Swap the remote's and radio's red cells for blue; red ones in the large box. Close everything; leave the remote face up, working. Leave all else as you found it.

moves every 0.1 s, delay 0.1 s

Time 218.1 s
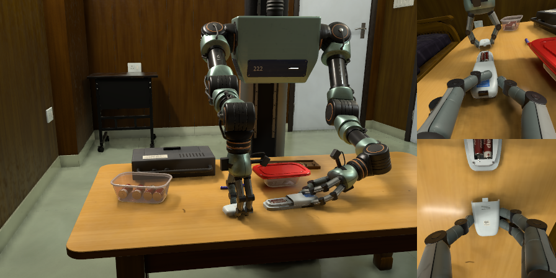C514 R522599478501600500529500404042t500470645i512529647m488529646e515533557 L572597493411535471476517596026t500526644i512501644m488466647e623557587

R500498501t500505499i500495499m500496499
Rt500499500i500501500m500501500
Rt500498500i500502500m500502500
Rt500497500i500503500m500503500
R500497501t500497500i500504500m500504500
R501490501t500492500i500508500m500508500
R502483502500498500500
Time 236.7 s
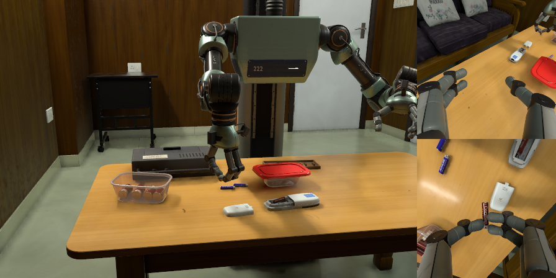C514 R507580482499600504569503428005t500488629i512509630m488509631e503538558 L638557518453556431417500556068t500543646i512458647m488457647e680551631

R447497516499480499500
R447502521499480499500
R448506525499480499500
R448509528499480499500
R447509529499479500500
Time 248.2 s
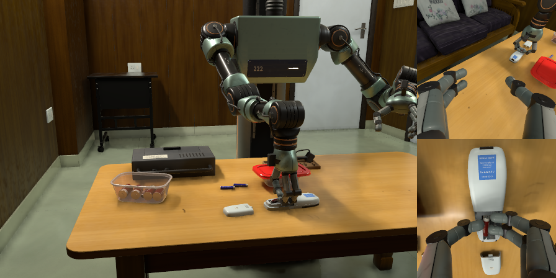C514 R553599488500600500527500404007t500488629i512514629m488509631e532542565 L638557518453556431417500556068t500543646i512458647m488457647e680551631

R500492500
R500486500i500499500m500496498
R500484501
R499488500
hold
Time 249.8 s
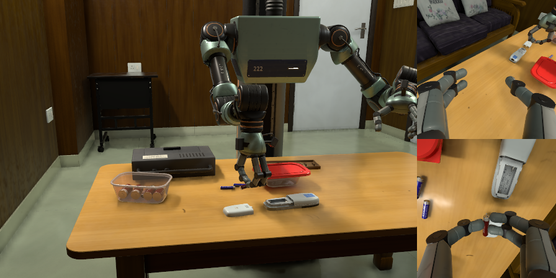C514 R526588489499599486555489417006t500488629i512513630m488509631e515554573 L638557518453556431417500556068t500543646i512458647m488457647e680551631

R447490504493483504500
R447492506495483504500
R446493508498483504500
R446495509503482503500
R448497511507482503500
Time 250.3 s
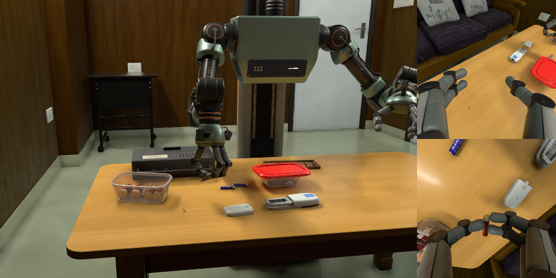C514 R498584491499598478578487439006t500488629i512513630m488509631e491556578 L638557518453556431417500556068t500543646i512458647m488457647e680551631

R447497513508482503500
R449498514508483502500
R447499515508483502500
R447499515508482502500m500495498
R448499515508482501500
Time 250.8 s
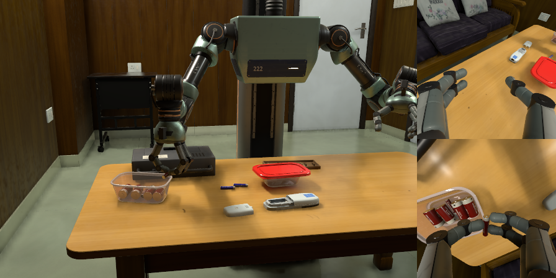C514 R472584498499600492594498466006t500488629i512513630m488509631e471548579 L638557518453556431417500556068t500543646i512458647m488457647e680551631

R451499514507483500500
R469499509504490500500
R488498504
hold
R500499500500500501500
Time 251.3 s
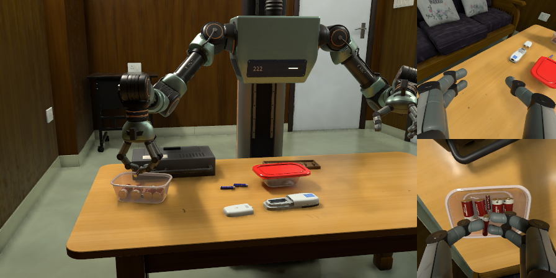C514 R455583503500600500599500484006t500488629i512513630m488509631e464543580 L638557518453556431417500556068t500543646i512458647m488457647e680551631

hold
hold
R501499501500500500500
hold
R501499501
R501499501
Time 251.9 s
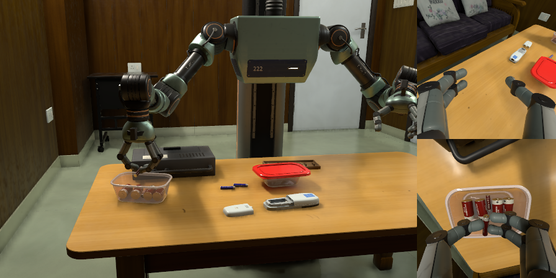C514 R456584503500600500599500484006t500488629i512513630m488509631e464543580 L638557518453556431417500556068t500543646i512458647m488457647e680551631

hold
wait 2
R500500500
R500502500
R500504500
R500505501
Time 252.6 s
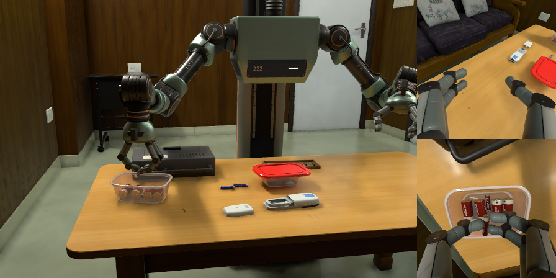C514 R456584503500600500599500484006t500488629i512513630m488509631e465544580 L638557518453556431417500556068t500543646i512458647m488457647e680551631

R500505501
R500505501
R500505501t500502500m500495497
R500505501
R501505501
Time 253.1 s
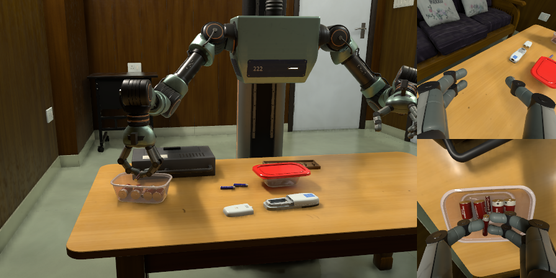C514 R456587503500600500599500484006t500487630i512513630m488508631e465544580 L638557518453556431417500556068t500543646i512458647m488457647e680551631

R501505500
R500505500
R500505500
R500505501
R500505501
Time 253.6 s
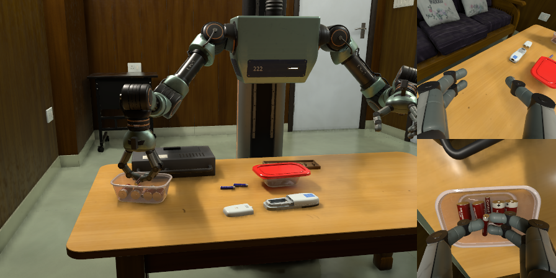C514 R456591503500600500599500484006t500487630i512513629m488508631e466545581 L638557518453556431417500556068t500543646i512458647m488457647e680551631

R500505501
R500505501
R500505501
R500504500
R500504500
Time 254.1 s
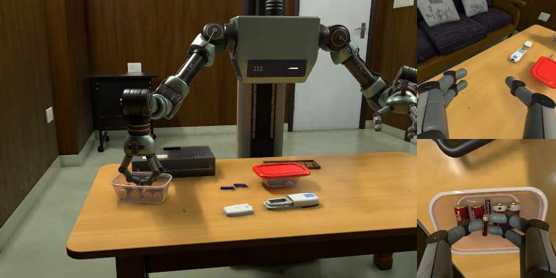C514 R456594503500600500599500484006t500487630i512513629m488508631e466546581 L638557518453556431417500556068t500543646i512458647m488457647e680551631

R500505500
R500505501
R500505501
R500505501
R500498501
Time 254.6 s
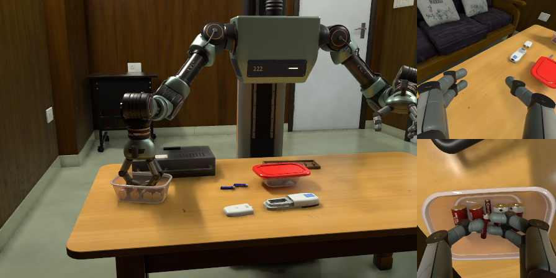C514 R456596503499600500599501484006t500488630i512513629m488508631e467546581 L638557518453556431417500556068t500543646i512458647m488457647e680551631

R500498501
hold
Rt500503498i500499500
hold
hold
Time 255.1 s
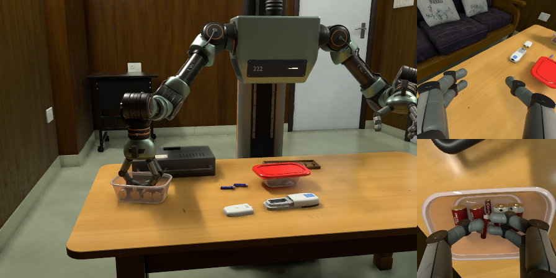C514 R456596503500600500599501484006t500487630i512512629m488508631e467546581 L638557518453556431417500556068t500543646i512458647m488457647e680551631

Rt500502499m500498499
Rt500500501i500501500m500499500
Rt500498500i500502500m500502500
Rt500497500i500504500m500503500
Rt500495500i500505500m500505500
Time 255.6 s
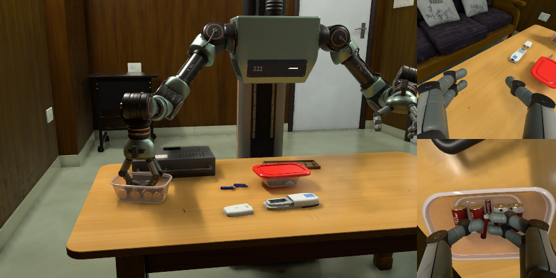C514 R456596503500600500599500484007t500487630i512513630m488509631e467546581 L638557518453556431417500556068t500543646i512458647m488457647e680551631

Rt500495500i500505500m500508500
Rt500495500i500502501
hold
Rt500499500
hold
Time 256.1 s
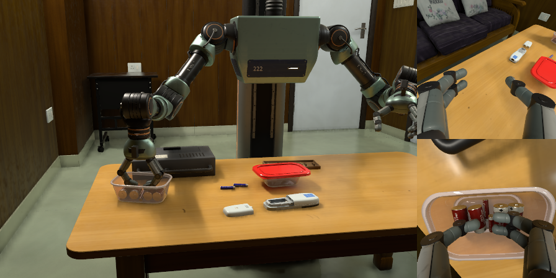C514 R456596503500600500599500484020t500480630i512518630m488517631e467546581 L638557518453556431417500556068t500543646i512458647m488457647e680551631

R500498500t500501500
R500496500
R500488501
R500476501
R500467501
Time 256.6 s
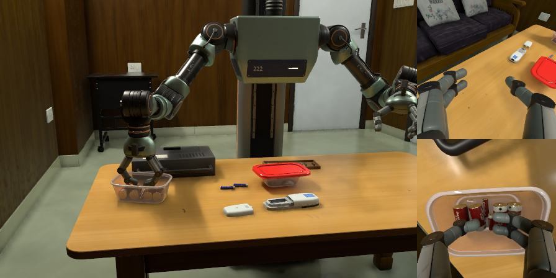C514 R456592503500600500599500484019t500481630i512517631m488517631e466545581 L638557518453556431417500556068t500543646i512458647m488457647e680551631

R500464500
R500473501
R500485501
hold
hold
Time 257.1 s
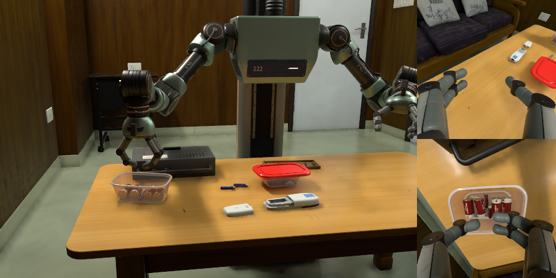C514 R456581503500600500599500484019t500481630i512517631m488517631e464543579 L638557518453556431417500556068t500543646i512458647m488457647e680551631

hold
hold
hold
R499499500
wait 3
Rt500498502i500502502m500502502
Rt500487511i500514511m500514511
Rt500469517i500534517m500535517
